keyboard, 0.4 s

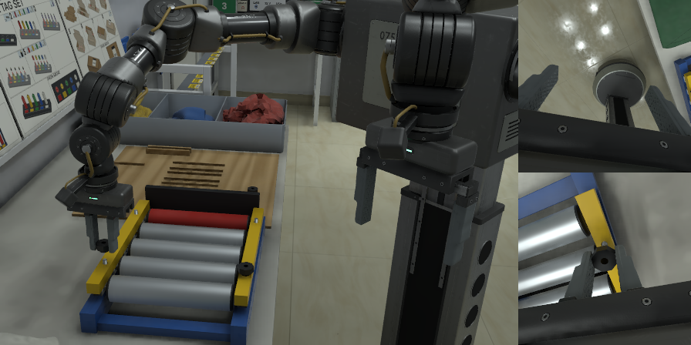R -274 564 959, 0 100 0, -98 0 21, 27. L 179 320 590, 0 100 0, -68 0 73, 110. Base. Camera 691, 1 39 92, 100 -3 0

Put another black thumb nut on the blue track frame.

R> f18 x26
